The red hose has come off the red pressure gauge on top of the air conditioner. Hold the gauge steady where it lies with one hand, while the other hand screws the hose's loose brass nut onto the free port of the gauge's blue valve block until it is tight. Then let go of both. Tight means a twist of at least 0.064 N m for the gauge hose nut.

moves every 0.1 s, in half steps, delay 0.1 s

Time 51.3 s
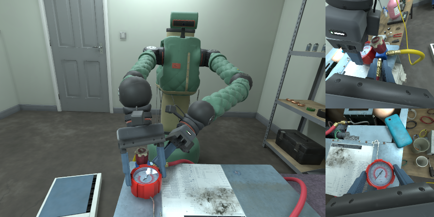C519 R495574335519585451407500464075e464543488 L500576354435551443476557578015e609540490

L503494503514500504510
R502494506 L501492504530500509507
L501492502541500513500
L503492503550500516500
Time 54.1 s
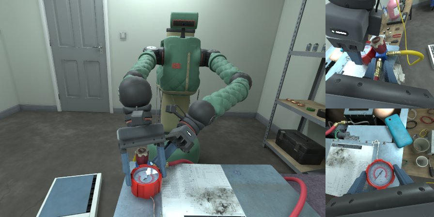C519 R496574336519585451407500464075e464543488 L499577354435552445475554580023e608540490

L503490503548500515500
L504492505548500515500
L504490507536502512500
L505496509522500508479
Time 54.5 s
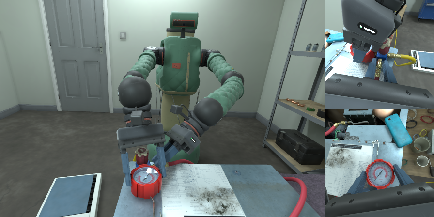C519 R495574336520585451407501464075e464543488 L499576354429560463471523593021e594537489

L505494509506500501500
R502494506 L504494507488500495500
L506494508475498492500
L505496506461498488500
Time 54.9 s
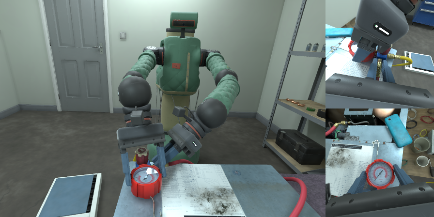C519 R495574336520585451407501464075e464543488 L499576354428561468472515595015e590536489

L504496505450500484500
L502494506450500484500
L502494506464500488510
L502492506493500498506
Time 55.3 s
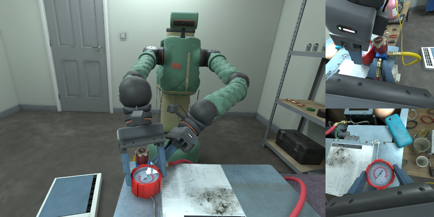C519 R496574336520585451407501463075e464543488 L499577354434554448474549583015e606539490

R498494504 L501492504521500506500
L501494504541500513500
L503492503551500515500
L504492505544500513500
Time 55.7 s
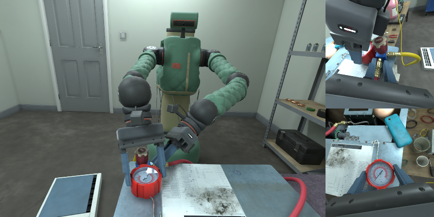C519 R495574336520585451407501464075e464543488 L499577354433556451473544586021e602539489

R502494506 L504492507529500510500
L506494511518500506479
L505494509500500500500
L504494507486500496500
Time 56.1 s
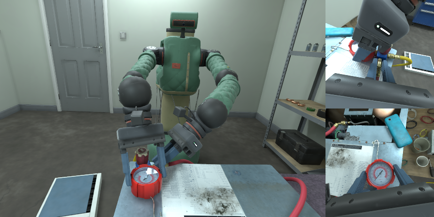C519 R496574336520585451407501464075e464543488 L500576354427561469471513595015e588536489

L505494506472500492500
R502494506 L504496505457498486500
L502496506449498482500
L502496506453500484500
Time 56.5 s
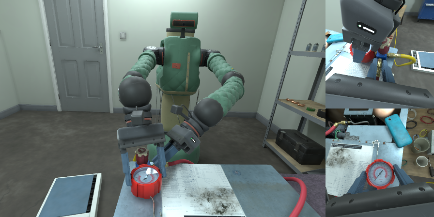C519 R495574336520585451407501464075e464543488 L500576354430559460472528592015e600539489

L501496504467502488500
R499496506 L501496504482502494500
hold
L501496504499500498500
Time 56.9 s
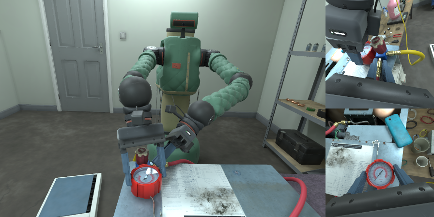C519 R495574336520585451407500464075e464543488 L499576354435550443476557578015e609539490

R501494504
hold
hold
R502494506 L503494503514500504510
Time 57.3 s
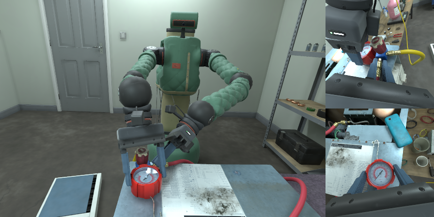C519 R495574336519585451407501464075e464543488 L499577354435550443476557578015e609539490

L503492503530500509506
L503492503544500513500
R499494506 L503492503550498516500
L502492506540500514500
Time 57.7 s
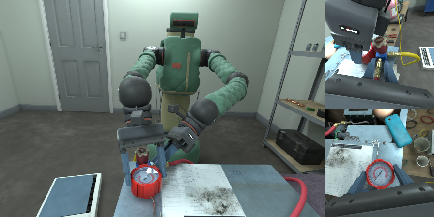C519 R496574336520585451407501464075e464543488 L500576354432558455473538589024e601539489

L504492507528500508500
L505494509519500505479
R502494506 L505494509503500500500
L504494507487498497500
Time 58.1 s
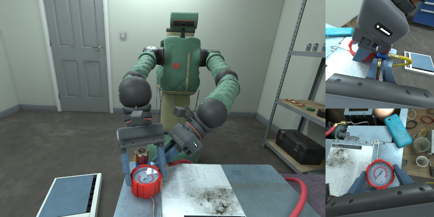C519 R495574335520585451407501464075e464543488 L500576353427562470472513595015e586535489

L505494506476498493500
R502494506 L504496505461498488500
L502496506450500484500
L502496506450500484500
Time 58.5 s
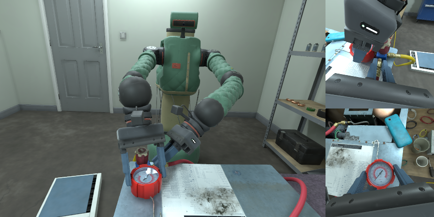C519 R495574336519585451407500464075e464543488 L500576354430560462472526592015e598538489

L501496504463500486510
R499494506 L501494504492500496506
L501492504519500505500
L501492504539500512500
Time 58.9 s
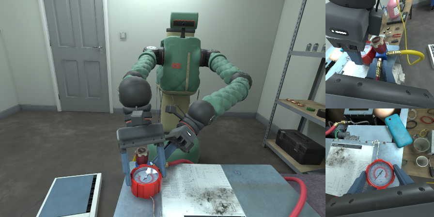C519 R495574336520585451407501464075e464543488 L499576354435552445475553581024e607539489

L503490503551500518500
L504492505545502514500
R501494504 L504494507528502508500
L505494509519500505479
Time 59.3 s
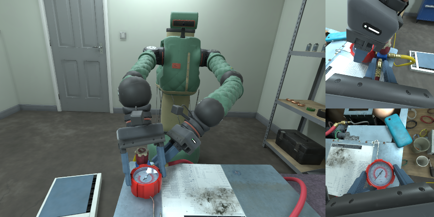C519 R495574336520585451407501464075e464543488 L500576354429560462471525593021e593537489

L506494508507498502500
R501496507 L502492509490498498500
L505494509482498494500
R505494506 L505494506468498490500
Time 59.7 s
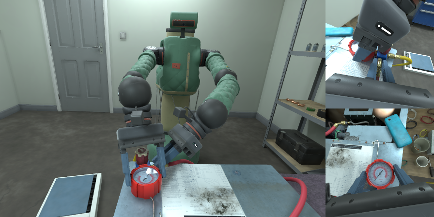C519 R495574335520585451407501464075e464543488 L500576354428561468471516594015e589536489

L501494504453500484500
R502494506 L502496506450500484500
L502496506457502486500
L501494504478502492510
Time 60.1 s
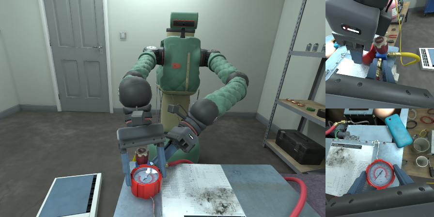C519 R495574336520585451407500463075e464543488 L499577354433555450473546585015e605539489

R501494504 L501492504508500501506
L500492503532500510500
L501492502545500514500
L505492503550500516500
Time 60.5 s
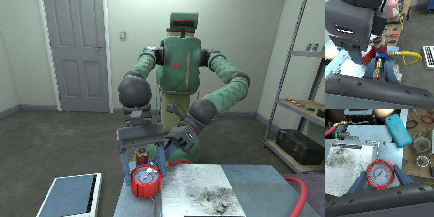C519 R495574336520585451407501464075e464543488 L499576354433556451474544586022e604539489

L504492507536500512500
L505494509524500507500
L505494509511500504479
R502494506 L503494510493498498500
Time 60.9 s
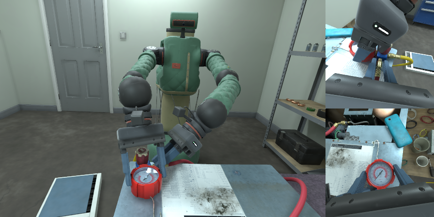C519 R495574336520585451407501464075e464543488 L500576353428561467472517594021e587535489

L506494508481498492500
L505496506467498488500
R501494504 L501496504452500485500
L502498506450500484500
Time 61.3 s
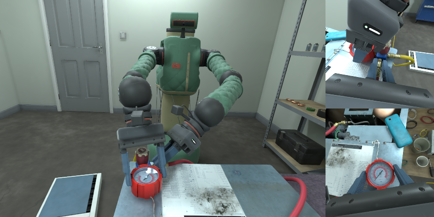C519 R496574336520585451407501464075e464543488 L499576354430560461472528592015e597538489

L502496506457500486510
R499494506 L501496504481500492507
L501494504513500503500
L501494504535500510500
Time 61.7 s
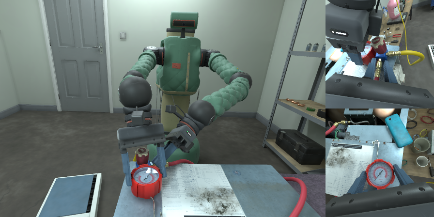C519 R496574336520585451407501464075e464543488 L499576354435552445475554580024e607539489

L503492503547500516500
L504490505548500515500
L504492507537502511500
L505494512525500508479
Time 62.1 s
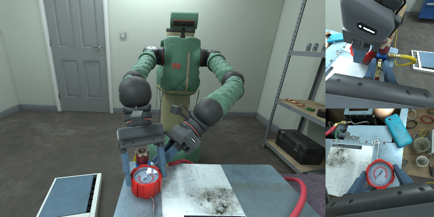C519 R496574336520585451407501464075e464543488 L499576353430560463471524593022e595537489

L505496509504498502500
L505496506486498496500
R504494505 L507496505470500489500
L504496505453500484500
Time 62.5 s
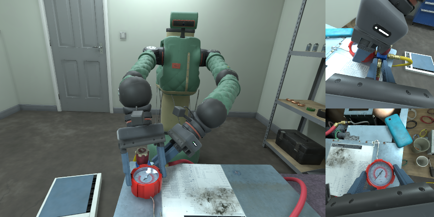C519 R496574336520585451407501464075e464543488 L499576354428561468471516594015e591536489

R501494504 L504498505449498482500
L502498506455500486500
R499494506 L502496506468502490500
L502496506485502494500
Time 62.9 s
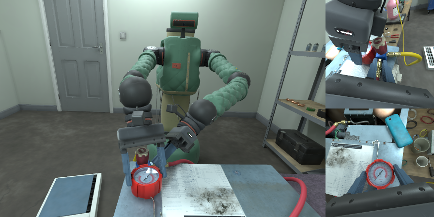C519 R496574336519585451407500464075e464543488 L499576354434553446474552582015e607539489

L501496504495500497500
R499494506
hold
L504496505506500501510
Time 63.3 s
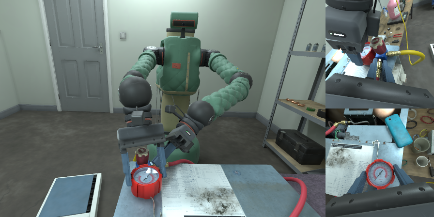C519 R496574336520585451407501464075e464543488 L499576354435550443476557578015e608539490

L505494503517502504506
L505492503530504509500
L504492505544502513500
L504492505547500513500
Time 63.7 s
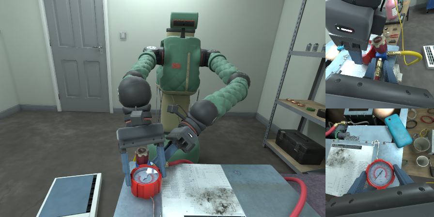C519 R495574336520585451407501464075e464543488 L500577354432555451476545586021e604539489

L504492507537500511500
L503494510525500508500
L506494508511500504479
R502494506 L504494507493500498500
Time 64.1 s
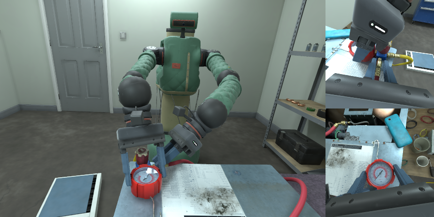C519 R495574336520585451407501464075e464543488 L500576354427561469473517595021e589536489

L502494506478498492500
L504496505461498488500
R502494506 L502496506452500485500
L502496506455500486500
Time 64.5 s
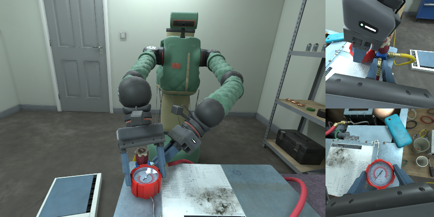C519 R495574336520585451407501464075e464543488 L500576354429560462474527593015e599538489

L501496504464500488510
R501494504 L501494504489502496507
L501492504517502504500
Re539480494 L501496504539500509500
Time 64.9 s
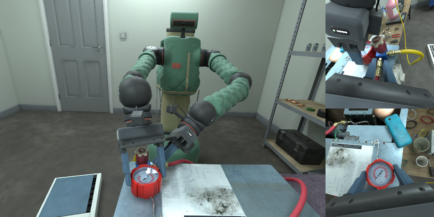C519 R495574336520585451407501464075e464543488 L500576354434552446477554581025e607539489

L503494503550500513500
L502492506541500513500
L504492507528500508500
L505492509519500505479
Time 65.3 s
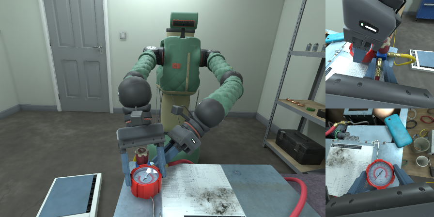C519 R495574336520585451407501464075e465543488 L500577354429560464474524593022e594537489

R502494506 L505494512510500502500
L505496512500500500500
L504494507486498496500
R502494506 L504496507474498493500
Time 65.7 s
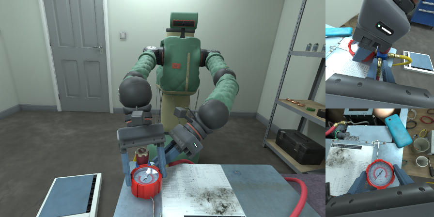C519 R496574335519585451407500464075e465544488 L500577354427561470474515595015e586535489

L504496507475500492500
R502494506 L504496507485500494500
hold
R499494506 L502496506
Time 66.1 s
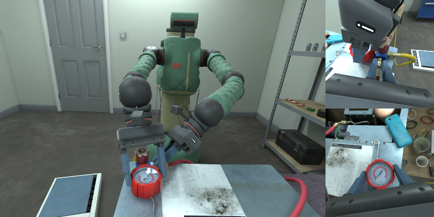C519 R496574336520585451407500464075e464544488 L500577354430559460474530592015e598538489

hold
hold
R501494504
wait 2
L501496504489500496500
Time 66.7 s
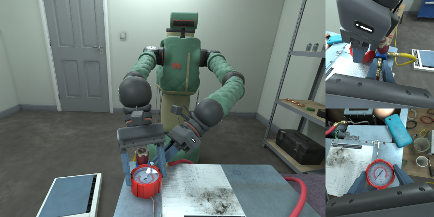C519 R496574336519585451407500464075e464544488 L500577354430559460474531592015e598538489

L501496504479500494500
L504496505482500494500
R502494506 L504496505489500496500
hold
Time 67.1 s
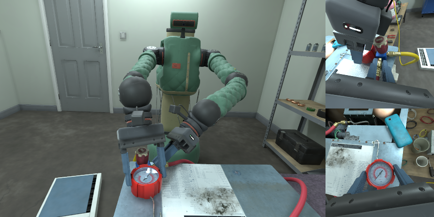C519 R496574336519585451407500464075e465544488 L500577354431556454475541588015e602539489

L501496504
hold
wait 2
L501496504492500496500
L501496504483500496500
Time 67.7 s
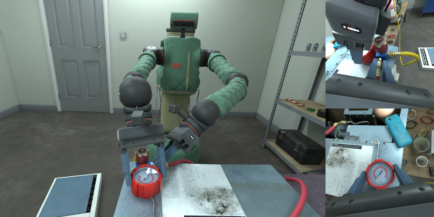C519 R496574336519585451407500464075e464544488 L500577354432556453475543587015e603539489

L501496504485500494500
L501496504491500495500
L501496504
hold
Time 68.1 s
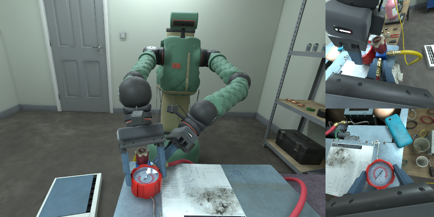C519 R496574336520585451407500464075e464544488 L500577354433553448476551583015e606539489

hold
hold
hold
hold
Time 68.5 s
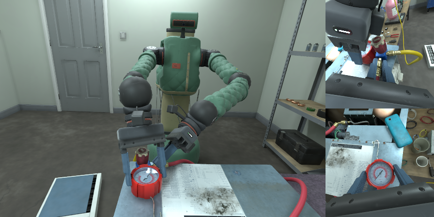C519 R496574336519585451407500464075e465544488 L500577354433553448476551583015e606539489

L501494504510502502510
L501492504524500507506
L503490503536500512500
R499494506 L503488503543500514500
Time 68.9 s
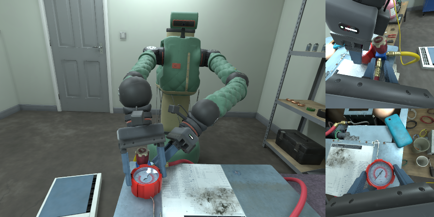C519 R496574336520585451407501464075e464544488 L500577354432556453476543587025e603539489

L502494509535500510500
L503494510524500507500
L506494508511500501479
R502494506 L502492509495498497500
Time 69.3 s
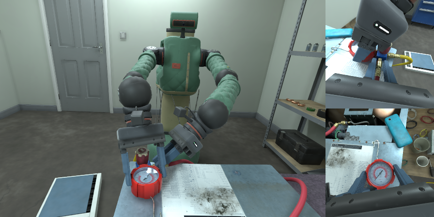C519 R495574336520585451407501464075e464544488 L500576354427561470474515595015e589536489

L504494507483498496500
L505494506470500491500
R501494504 L501496504455500486500
L502496506450500487500
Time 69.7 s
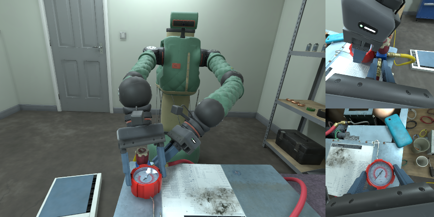C519 R495574336520585451407501464075e464544488 L500576354429560462474528592015e596537489

L502496506459500487500
L499494506478500492510
R499494506 L499494506508502501507
L501492504532502507500
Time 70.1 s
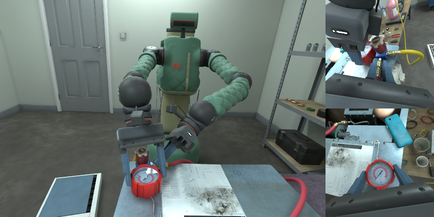C519 R495574336520585451407501464075e464543488 L500577354434552446477554581015e608539489

L503492503545500514500
L505490503545500514500
L504494507535500510500
L505492509524500507479
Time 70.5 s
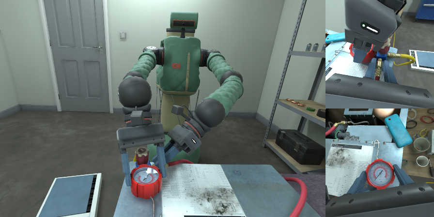C519 R495574336520585451407501464075e464544488 L500576354429560463474526593022e595537489

L506494508
R502494506 L504494507493498498500
L504494507479498494500
L505494506465498490500
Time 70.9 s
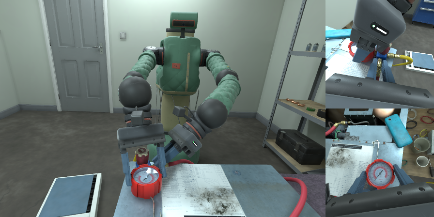C519 R496574336520585451407501464075e464544488 L500576354427561468474518595015e589536489

L502496506452500485500
L502496506452500485500
L502494506461500488510
R499494506 L502492506488502495506
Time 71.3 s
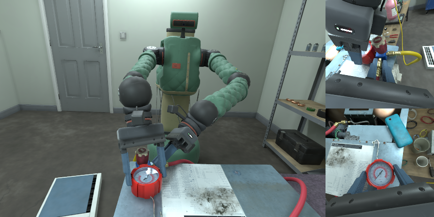C519 R496574336520585451407500463075e464544488 L499577354433553448476551582015e605539489

L501492504515502503500
L501494504537500511500
R501494504 L503492503548500515500
L504494505543500514500
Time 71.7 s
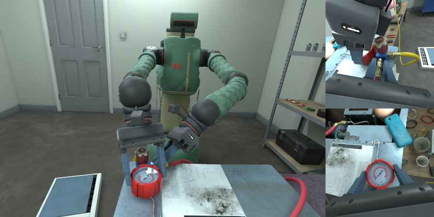C519 R496574336520585451407501464075e464544488 L500577354432557454475542588021e602538489

L502496509528500508500
L505492509519500505500
R502494506 L506492511513500503479
L503494513503500500500
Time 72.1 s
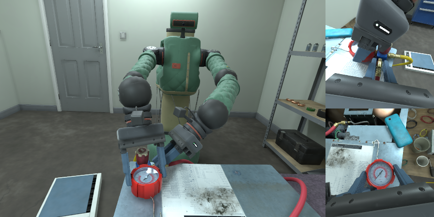C519 R496574336520585451407501464075e464544488 L500577353427561469474516595021e588535489

L503494510489498496500
L506492508476498493500
L506492508474500493500
L504494507482500494500
